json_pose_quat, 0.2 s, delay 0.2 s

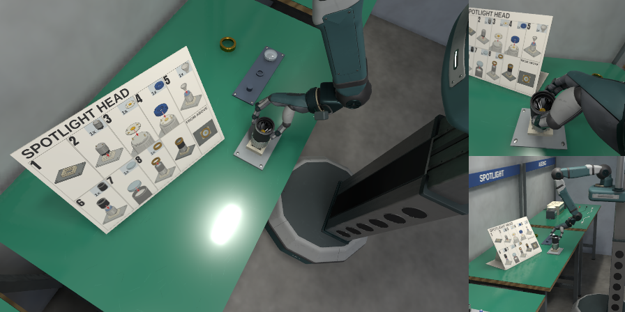R 389 143 112, 19 54 -82, 94 -34 0, 48, tips 15 15 124, 24 77 126, 6 78 125. Camera 345 534 757, 11 -39 -92, -89 -45 8
{"arm": {"position": [0.389, 0.143, 0.112], "rotation": [0.175, -0.779, -0.549, -0.246], "gripper": 0.048, "thumb": [0.015, 0.015, 0.124], "index": [0.024, 0.077, 0.126], "middle": [0.006, 0.078, 0.125]}}

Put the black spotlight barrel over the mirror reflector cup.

{"arm": {"position": [0.388, 0.141, 0.111], "rotation": [0.221, -0.779, -0.465, -0.359], "gripper": 0.033, "thumb": [0.016, 0.025, 0.123], "index": [0.024, 0.073, 0.125], "middle": [0.006, 0.072, 0.124]}}
